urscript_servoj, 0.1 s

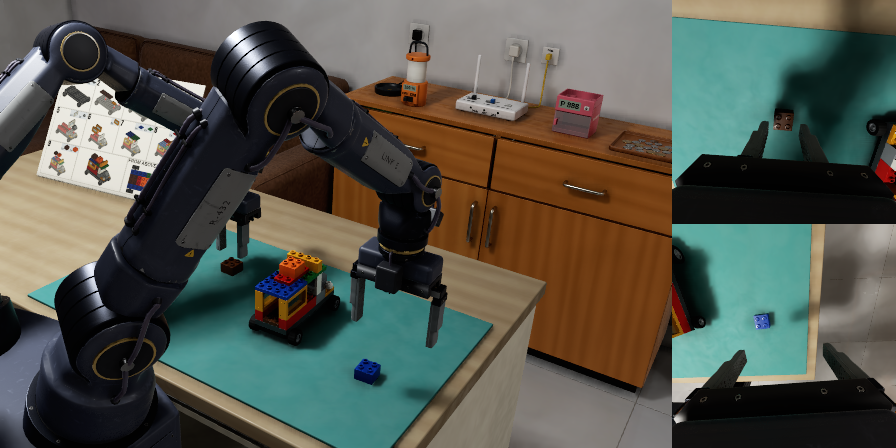R joints 28 18 7 102 -25 56 -11, 407 -391 138, 0 1 -100, 5 -100 -1, 110. L joints -20 58 -5 73 -18 56 27, 561 48 60, 0 0 -100, -1 -100 0, 44. Torso joints 522. Base. Camera -393 -779 719, 77 47 -43, 54 -84 5
servoj([0.4810, 0.3070, 0.1143, 1.7823, -0.4360, 0.9691, -0.1931]) # right
rq_move(0) # right
servoj([-0.3521, 1.0059, -0.0914, 1.2800, -0.3112, 0.9827, 0.4747]) # left
rq_move(154) # left
set_torso([0.522])
set_base([0.000, 0.000, 0.0000])

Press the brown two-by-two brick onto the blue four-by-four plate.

servoj([0.4794, 0.3086, 0.1147, 1.7807, -0.4364, 0.9695, -0.1913]) # right
servoj([-0.3512, 1.0050, -0.0915, 1.2808, -0.3112, 0.9825, 0.4739]) # left
set_base([0.000, 0.000, 0.0001])
